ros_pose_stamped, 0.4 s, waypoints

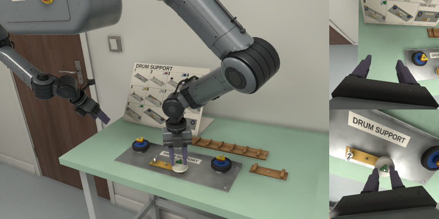R 164 -234 53, 0 0 -100, 46 -89 0, 32. L 250 157 123, 54 -16 -83, -28 -96 0, 70. Base. Camera -599 -604 608, 81 43 -39, 44 -89 -8
right_pose: {position: {x: 0.1643, y: -0.2338, z: 0.0528}, orientation: {x: -0.972, y: -0.234, z: 0.001, w: 0.002}}
right_gripper: {position: 0.0318}
left_pose: {position: {x: 0.2499, y: 0.1572, z: 0.1233}, orientation: {x: 0.946, y: -0.135, z: 0.292, w: 0.042}}
left_gripper: {position: 0.0699}
base: {forward: 0.0000, left: 0.0000, turn_left: 0.000}

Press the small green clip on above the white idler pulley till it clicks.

right_pose: {position: {x: 0.1905, y: -0.2099, z: 0.1085}, orientation: {x: -0.972, y: -0.197, z: -0.124, w: 0.025}}
left_pose: {position: {x: 0.2499, y: 0.1571, z: 0.1232}, orientation: {x: 0.946, y: -0.135, z: 0.292, w: 0.042}}
